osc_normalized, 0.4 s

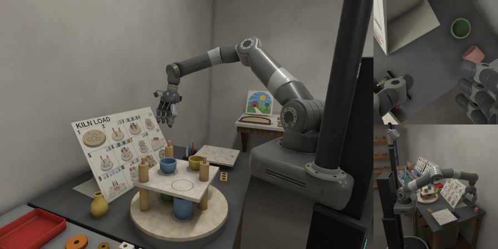R 727 76 172, 4 18 -98, 97 -23 -1, 68, tips 0 -47 176, 30 45 178, 0 45 178, -30 45 178. Base. Camera -187 752 441, 72 -65 -24, -67 -75 2

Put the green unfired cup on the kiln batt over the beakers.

[0.406, 0.322, -0.296, 0.072, 0.006, 0.288, 0.11, 0.000, 0.000, 0.000, 0.000, 0.000, 0.000, 0.000, 0.000, 0.000, 0.000, 0.000, 0.000, 0.000, 0.000, 0.000]
